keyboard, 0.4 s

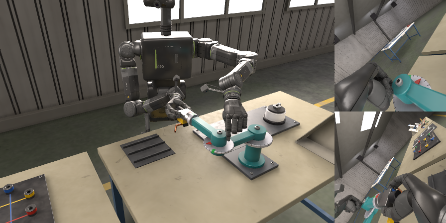R 66 529 956, 58 0 -82, -82 -2 -58, 46, tips 14 15 124, 24 75 125, 6 76 125, -10 43 56, -22 42 51. L 215 515 747, -3 92 -39, 6 39 92, 0, tips 21 -44 80, 17 -48 125, 6 -44 75, -10 -40 66, -22 -39 60. Base. Camera 731, 0 48 88, 100 1 0

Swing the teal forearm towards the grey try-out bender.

R> a48 s44 q17 x15 thumb 1 0 0 L> a1 index 1 1 0
